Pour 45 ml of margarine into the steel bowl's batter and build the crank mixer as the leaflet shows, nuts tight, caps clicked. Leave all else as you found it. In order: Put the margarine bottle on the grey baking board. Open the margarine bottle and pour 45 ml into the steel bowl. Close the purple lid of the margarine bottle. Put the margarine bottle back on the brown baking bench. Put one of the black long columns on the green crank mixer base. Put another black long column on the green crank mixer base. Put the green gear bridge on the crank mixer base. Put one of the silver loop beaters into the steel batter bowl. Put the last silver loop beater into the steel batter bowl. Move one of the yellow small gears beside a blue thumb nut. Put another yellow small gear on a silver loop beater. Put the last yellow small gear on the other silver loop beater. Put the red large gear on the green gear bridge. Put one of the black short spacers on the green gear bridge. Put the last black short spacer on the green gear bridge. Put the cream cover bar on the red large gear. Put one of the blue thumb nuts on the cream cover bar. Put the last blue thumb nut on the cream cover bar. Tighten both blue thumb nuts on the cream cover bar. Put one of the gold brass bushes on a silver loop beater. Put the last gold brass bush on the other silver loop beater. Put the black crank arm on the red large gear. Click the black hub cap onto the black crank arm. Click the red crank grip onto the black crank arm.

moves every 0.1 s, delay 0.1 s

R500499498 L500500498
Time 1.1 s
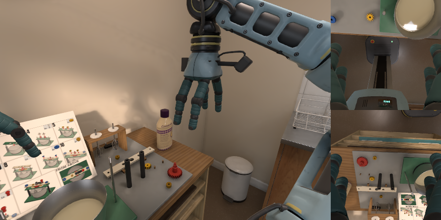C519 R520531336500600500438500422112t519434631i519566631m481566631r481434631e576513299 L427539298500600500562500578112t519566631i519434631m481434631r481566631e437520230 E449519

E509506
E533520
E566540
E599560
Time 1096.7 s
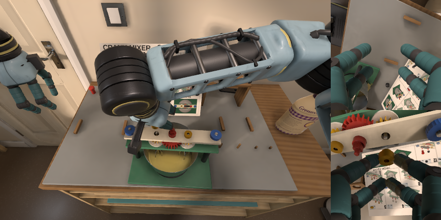C550 R491579311513589544404500528015t518485631i519517631m481507628r481495627e560527299 L416573322500600500466500594038t519527631i519473631m481473631r481527631e375544263 E500550

Ri501485494
Ri501485494
Ri501485494
Ri501485494
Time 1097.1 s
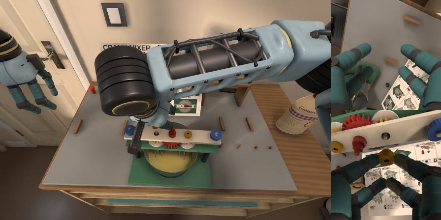C550 R491579311513589544404500528015t518485631i519517631m481507628r481495627e560527299 L416573322500600500466500594038t519527631i519473631m481473631r481527631e375544263 E500550

Ri501484494
hold
hold
hold
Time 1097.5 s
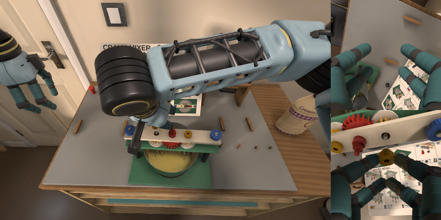C550 R491579311513589544404500528015t518485631i519517631m481507628r481495627e560527299 L416573322500600500466500594038t519527631i519473631m481473631r481527631e375544263 E500550

hold
hold
hold
hold
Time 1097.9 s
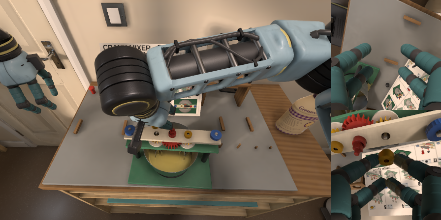C550 R491579311513589544404500528015t518485631i519517631m481507628r481495627e560527299 L416573322500600500466500594038t519527631i519473631m481473631r481527631e375544263 E500550

hold
hold
hold
hold
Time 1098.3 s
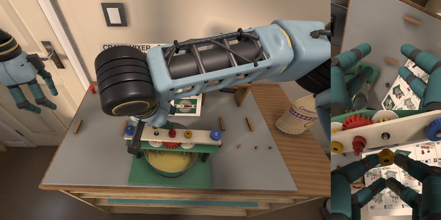C550 R491579311513589544404500528015t518485631i519517631m481507628r481495627e560527299 L416573322500600500466500594038t519527631i519473631m481473631r481527631e375544263 E500550

hold
hold
hold
hold
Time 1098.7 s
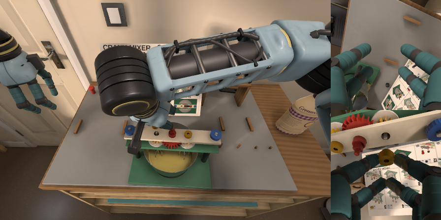C550 R491579311513589544404500528015t518485631i519517631m481507628r481495627e560527299 L416573322500600500466500594038t519527631i519473631m481473631r481527631e375544263 E500550

hold
hold
hold
hold
